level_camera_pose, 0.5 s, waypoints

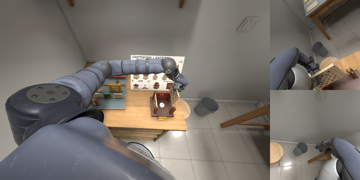R 512 235 154, 0 100 0, 58 0 82, 96, tips 15 -12 123, 21 106 124, 4 106 125, -13 107 122, -28 104 102. L 255 517 347, -1 100 0, -99 0 -11, 1, tips 15 -39 124, 24 -55 125, 7 -55 125, -10 -43 56, -22 -41 51. Base. Head 35 56. Camera 766, 0 83 56, 100 0 0
R628559289500600500558500582096t500500500i500500500m500500500r500500500l500500500 L564629337499600500401500489001t500500500i500500500m500500500r500500500l500500500 B500500500 E500500

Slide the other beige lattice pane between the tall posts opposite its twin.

R628559289500600500557500582096 L568634336500600500400500496000t502486495i499507497m499507496l501501501 E499500
